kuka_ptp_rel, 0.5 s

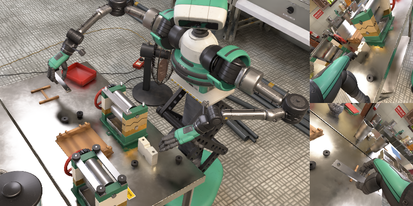R joints 123 67 -122 97 78 -50 36, 584 -347 110, -1 0 -100, 100 -1 -1, 18, tips 15 30 124, 24 63 125, 6 63 125, -10 42 56, -22 42 51. L joints 118 109 -116 138 84 -54 -5, 360 294 72, 0 0 -100, -83 57 0, 96, tips 15 36 106, 21 -130 107, 4 -130 108, -12 -131 105, -31 -125 83. Torso joints 238. Base. Camera 1174 1072 1183, -50 -60 -62, -80 60 7

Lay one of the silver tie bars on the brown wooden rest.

R: PTP_REL {A1 -10.07, A2 -3.30, A3 0.23, A4 -13.34, A5 4.43, A6 10.22, A7 -8.87}
R: GRIP(3.3)
L: PTP_REL {A1 -0.01, A2 0.09, A3 -0.01, A4 -0.01, A5 0.04, A6 0.01, A7 -0.11}
